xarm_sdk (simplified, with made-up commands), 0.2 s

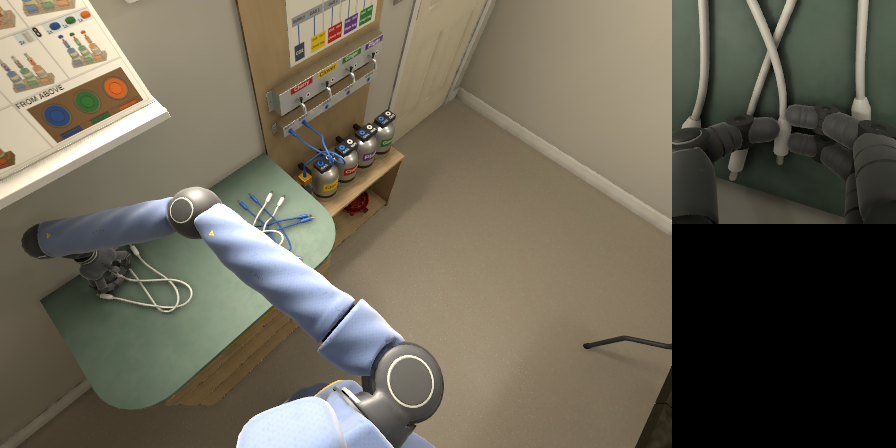R 923 144 804, 0 -1 -100, -36 93 -1, 5, tips 0 -16 158, 15 10 160, -15 14 160. Base. Camera 156 -89 1950, 32 -36 -88, -69 -72 5
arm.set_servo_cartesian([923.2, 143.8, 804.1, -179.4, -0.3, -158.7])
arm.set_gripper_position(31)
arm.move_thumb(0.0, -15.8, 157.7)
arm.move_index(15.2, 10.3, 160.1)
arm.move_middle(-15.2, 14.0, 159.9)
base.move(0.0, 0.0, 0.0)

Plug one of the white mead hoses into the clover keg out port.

arm.set_servo_cartesian([919.1, 141.5, 818.3, -179.5, -0.4, -158.7])
arm.set_gripper_position(0)
arm.move_thumb(0.0, 0.7, 148.4)
arm.move_index(15.2, -3.4, 151.1)
arm.move_middle(-15.2, 0.2, 151.6)
